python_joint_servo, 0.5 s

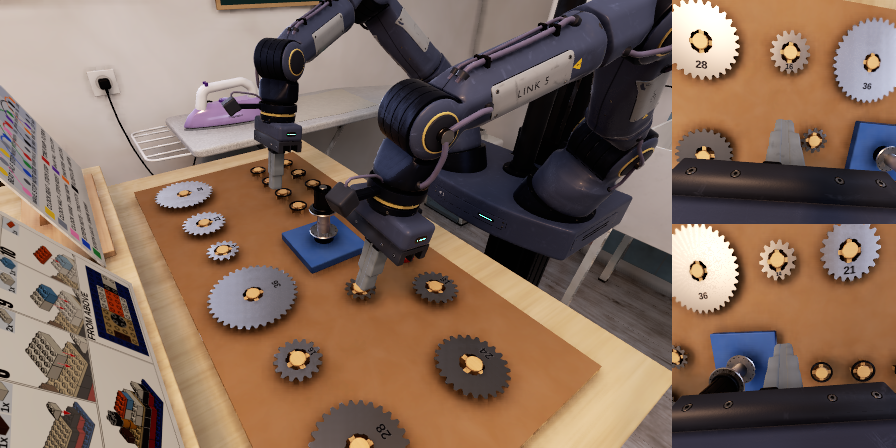R joints 0 44 17 71 -32 62 24, 610 -143 132, 18 9 -98, 0 -100 -9, 0. L joints -6 45 -1 64 -16 62 11, 634 182 135, 18 -9 -98, 1 -100 10, 0. Torso joints 508. Base. Camera 881 472 482, -46 -69 -56, -83 56 0
right.servo_j([0.005, 0.762, 0.300, 1.245, -0.561, 1.088, 0.427])
right.gripper.move(0.000)
left.servo_j([-0.105, 0.784, -0.025, 1.122, -0.282, 1.087, 0.185])
left.gripper.move(0.000)
torso.move(0.508)
base.move(0.000, 0.000, 0.000)

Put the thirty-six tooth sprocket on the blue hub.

right.servo_j([-0.060, 1.117, 0.302, 0.813, -0.610, 1.072, 0.392])
left.servo_j([-0.132, 1.095, -0.015, 0.795, -0.269, 1.031, 0.220])
